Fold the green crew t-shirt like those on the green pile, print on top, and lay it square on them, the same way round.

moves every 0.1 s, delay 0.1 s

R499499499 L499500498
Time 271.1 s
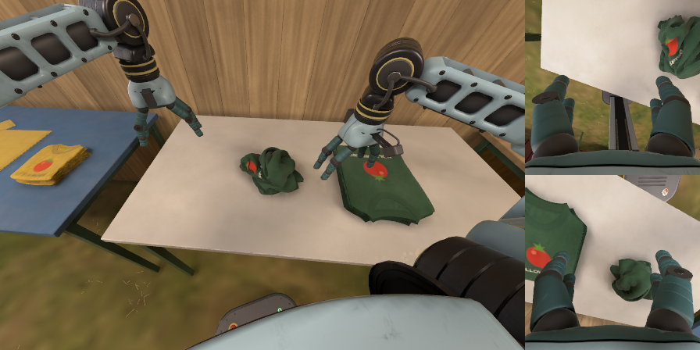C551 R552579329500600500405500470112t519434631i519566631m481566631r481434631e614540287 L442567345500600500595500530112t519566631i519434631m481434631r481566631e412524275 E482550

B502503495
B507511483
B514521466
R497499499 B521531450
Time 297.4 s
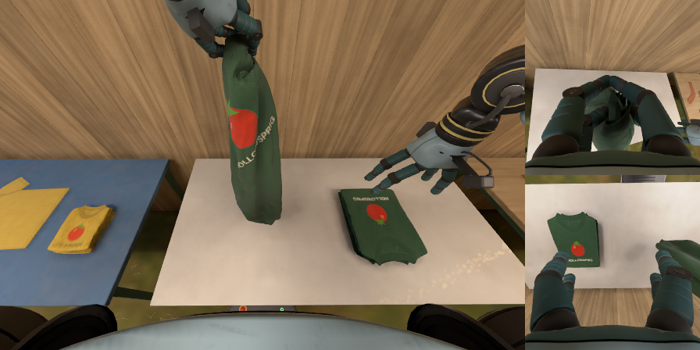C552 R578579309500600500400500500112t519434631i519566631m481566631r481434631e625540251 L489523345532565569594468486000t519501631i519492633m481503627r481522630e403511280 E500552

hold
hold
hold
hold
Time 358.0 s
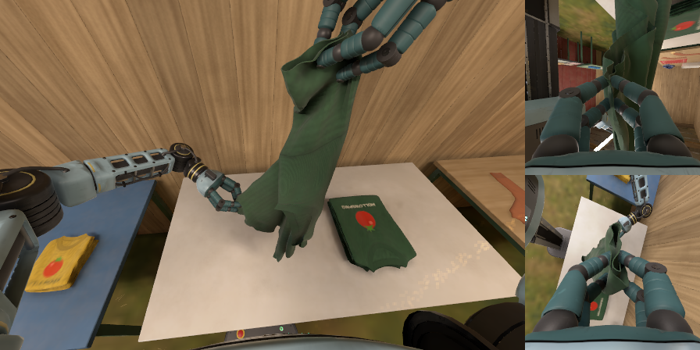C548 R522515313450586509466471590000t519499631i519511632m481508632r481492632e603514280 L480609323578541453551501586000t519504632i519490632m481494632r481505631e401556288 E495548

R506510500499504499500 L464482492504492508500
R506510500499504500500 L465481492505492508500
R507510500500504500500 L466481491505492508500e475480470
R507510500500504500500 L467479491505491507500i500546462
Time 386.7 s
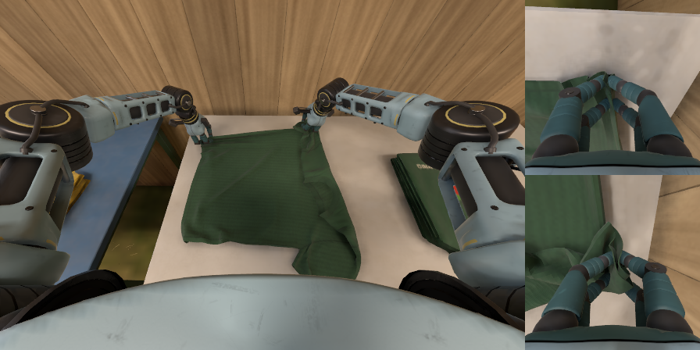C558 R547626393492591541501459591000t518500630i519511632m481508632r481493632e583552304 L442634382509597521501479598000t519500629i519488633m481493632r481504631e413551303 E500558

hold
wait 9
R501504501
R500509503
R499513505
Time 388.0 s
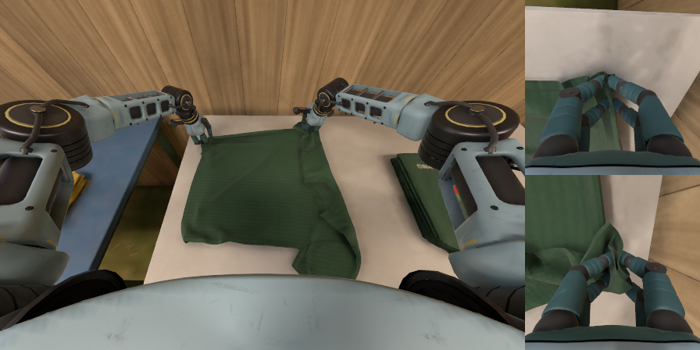C558 R547627393492591541501459591000t518500630i519511632m481508632r481493632e583552304 L442634382509597521501479598000t519500629i519488633m481493632r481504631e413551303 E500558

R499513506
R499513507
R499512506
R499509503
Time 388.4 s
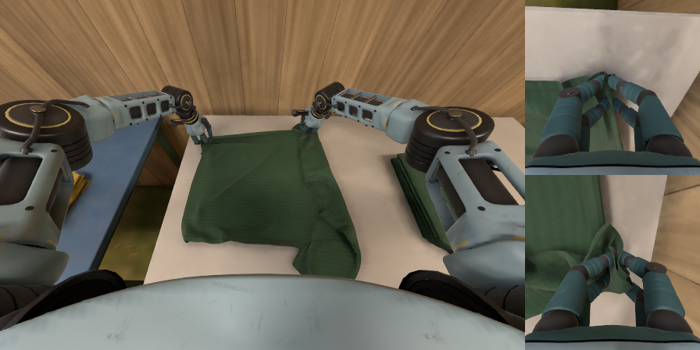C559 R547631395492591541501459591000t518500630i519511632m481508632r481493632e578556305 L442634382509597521501479598000t519500629i519488633m481493632r481504631e413551303 E500558

R500504501
hold
hold
hold
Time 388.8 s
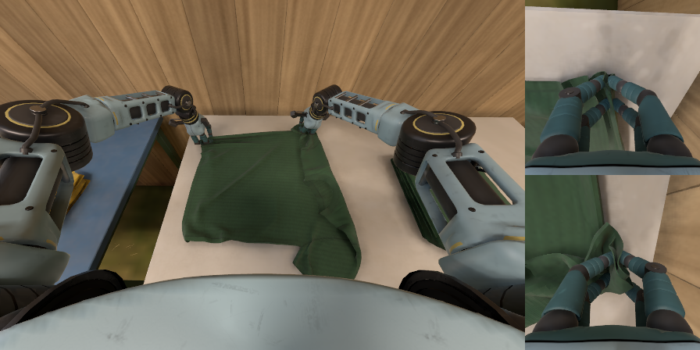C558 R546634397492591541501459591000t518500630i519511632m481508632r481493632e575558305 L442634382509597521501479598000t519500629i519488633m481493632r481504631e413551303 E500558

Rt501523483i500459469m500460468r500539468
Rt501504494i500479486m500480486r500519486
Rt501482500i500506497m500509497r500491497
Rt501476501i500517499m500520499r500480499
R501499497t500472502i500521500m500523500r500477500
Rt500483501i500516501m500517501r500483501
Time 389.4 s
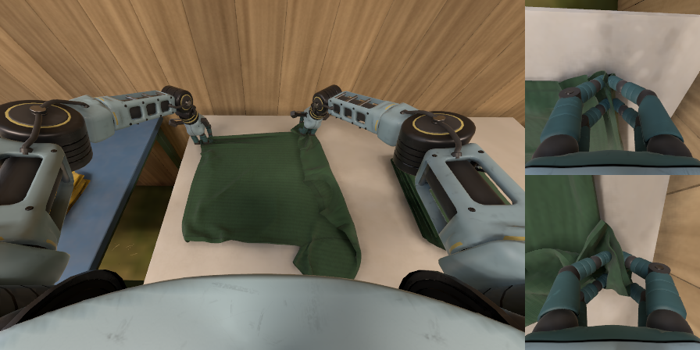C559 R546634397492591541501459591011t519486630i519514630m481514630r481486630e575558305 L441634382509597521501479598000t519500629i519488633m481493632r481504631e413551303 E500558

Rt500494500i500506500m500507500r500493500
R500499498m500501500r500499500
Ri500498500m500498500r500502500
Rt500506499i500491498m500490498r500510498
Rt500511498i500483496m500482496r500517496
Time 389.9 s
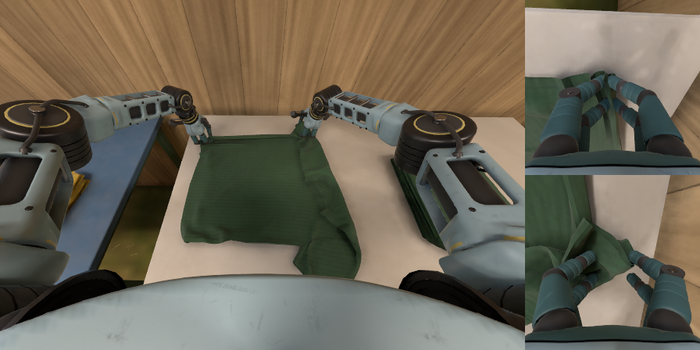C558 R546634396492591541501459591041t519471631i519528631m481529631r481471631e575558305 L441634382509597521501479598000t519500629i519488633m481493632r481504631e413551303 E500558

Rt500511498i500484496m500483496r500516496
Rt500506499i500491499m500491498r500509499
Rt500503500i500498501m500498500r500502501
Rt500501501i500501502m500501502r500499502
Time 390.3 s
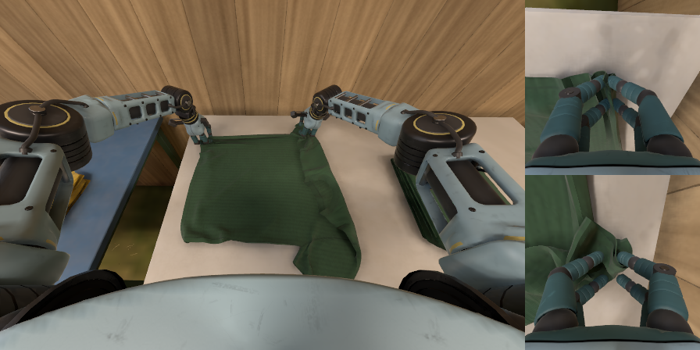C559 R546634396492591541501459591014t519482629i519513627m481513628r481487627e575558305 L441634382509597521501479598000t519500629i519488633m481493632r481504631e413551303 E500558

Rt500500501i500503502m500503502r500497502
hold
Rt500500501
Rt500499501i500502501m500502501r500498501
R500489496
R501476494
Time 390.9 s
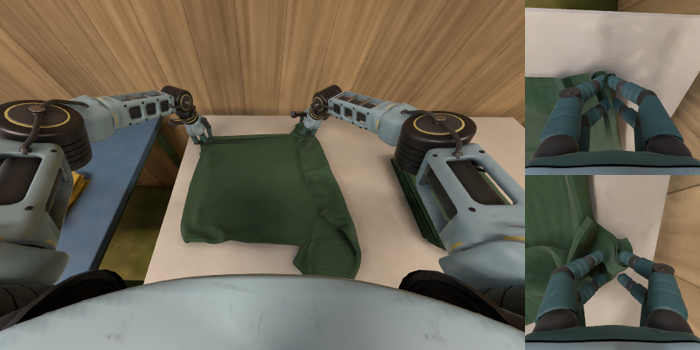C559 R546634396492591541501459591017t519482631i519516630m481516630r481484630e575558305 L441634382509597521501479598000t519500629i519488633m481493632r481504631e413551303 E500558

R502464492
R502458491500500501500t500492501i500509501m500510501r500491501
R501464489499504502500t500490501i500512501m500512501r500489501
R499474487497509503500t500491500e509482498
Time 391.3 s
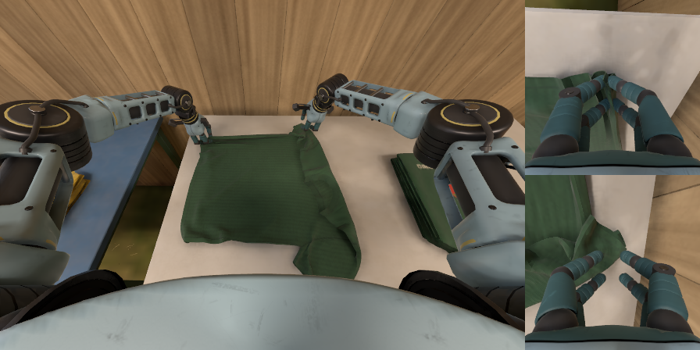C558 R546622394492591541501459591025t519478631i519520631m481520631r481480631e581552304 L441634382509597521501479598000t519500629i519488633m481493632r481504631e413551303 E500558

R499485485496515504500i500506500r500494500e504486499
R499490484495518504500
R499492483494519504500
R498491483494519504500
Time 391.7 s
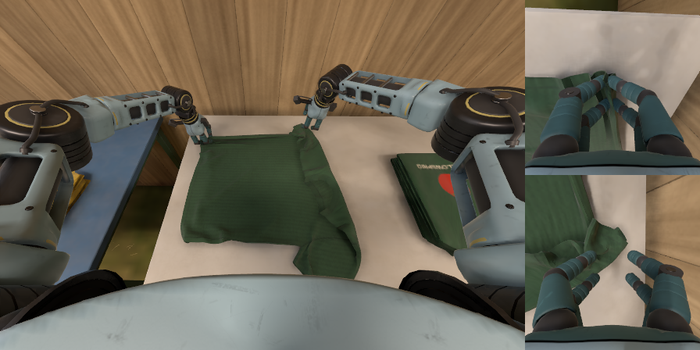C559 R546617390495592538518463591040t519472631i519528631m481528631r481472631e584546303 L441634382509597520501479598000t519500629i519488633m481493632r481504631e413551303 E500558

R499492483494519504500
R498492483494519504500
R499492483494519504500
R499492483494518504500
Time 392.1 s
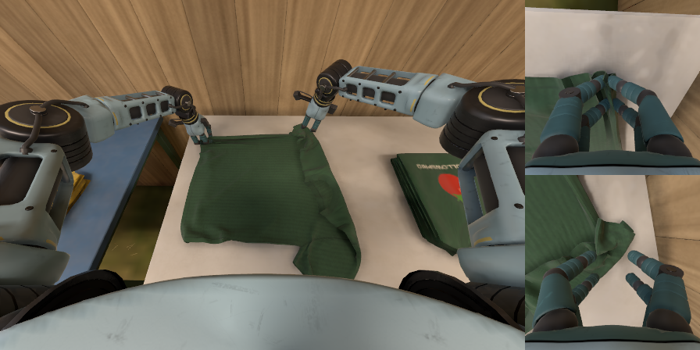C558 R546615384498595533540471587040t519472631i519528631m481528631r481472631e585544303 L441634382509597520501479598000t519500629i519488633m481493632r481504631e413551303 E500558

R499491483494518504500
R499492483494518504500
R498492484494519505500
R498492484494519505500
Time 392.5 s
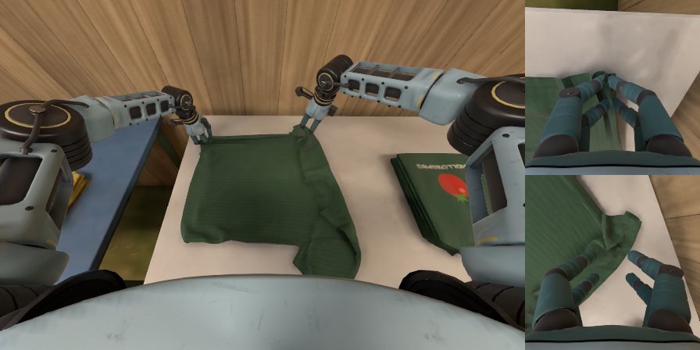C558 R545612379500596526559479578040t519472631i519528631m481528631r481472631e587541302 L441634382509597521501479598000t519500629i519488633m481493632r481504631e413551303 E500558

R499494484495519504500
R498498483495519503500
R498501483495519502500
R497503483495519502500
